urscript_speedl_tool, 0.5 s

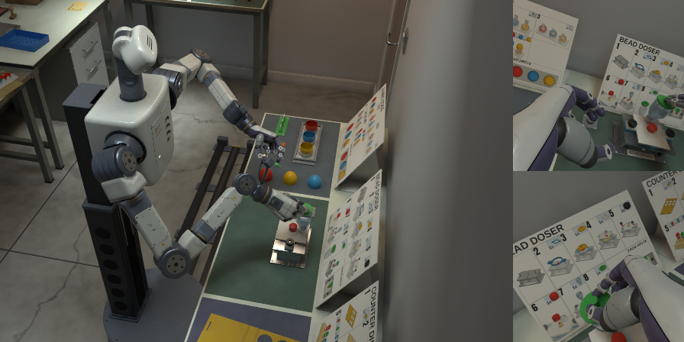R 174 1204 1250, 67 59 45, 56 0 -83, 4, tips 16 32 124, 16 58 126, 6 45 63, -10 43 56, -22 42 51. L 69 1194 1485, 14 59 -80, -98 0 -17, 41, tips 15 -19 124, 24 -74 126, 7 -75 125, -10 -40 66, -21 -39 60. Base. Camera 1405, 1 64 77, 100 -2 0

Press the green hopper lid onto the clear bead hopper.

speedl(in_tool([-0.008, 0.005, 0.003, -0.04, 0.05, -0.05]), a=5) # right
rq_move(255) # right
set_thumb([0.000, 0.000, 0.000]) # right
set_index([0.000, 0.000, 0.000]) # right
set_middle([0.000, 0.000, 0.000]) # right
set_ring([0.000, 0.000, 0.000]) # right
set_little([0.000, 0.000, 0.000]) # right
speedl(in_tool([0.000, 0.000, 0.000, 0.00, 0.00, 0.00]), a=5) # left
rq_move(147) # left
set_thumb([0.000, 0.000, 0.000]) # left
set_index([0.000, 0.000, 0.000]) # left
set_middle([0.000, 0.000, 0.000]) # left
set_ring([0.000, 0.000, 0.000]) # left
set_little([0.000, 0.000, 0.000]) # left
set_base([0.000, 0.000, 0.000])
